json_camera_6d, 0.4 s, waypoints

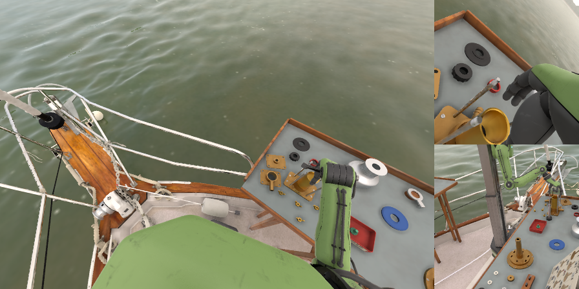R 438 135 640, 10 60 79, 65 -64 40, 73, tips 15 3 125, 24 91 126, 6 91 126, -10 40 66. Base. Camera 772, 0 -55 -83
{"arm": {"position": [0.438, 0.135, 0.640], "rotation": [-0.753, -0.474, 0.457, 0.650, -0.643, 0.404], "gripper": 0.073, "thumb": [0.015, 0.003, 0.125], "index": [0.024, 0.091, 0.126], "middle": [0.006, 0.091, 0.126], "ring": [-0.010, 0.040, 0.066]}, "base": [0.000, 0.000, 0.000]}

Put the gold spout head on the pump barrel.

{"arm": {"position": [0.389, 0.115, 0.594], "rotation": [-0.831, -0.385, 0.402, 0.539, -0.738, 0.407], "gripper": 0.074, "thumb": [0.015, 0.003, 0.125], "index": [0.024, 0.091, 0.126], "middle": [0.006, 0.091, 0.126], "ring": [-0.010, 0.040, 0.065]}, "base": [0.000, 0.000, 0.000]}
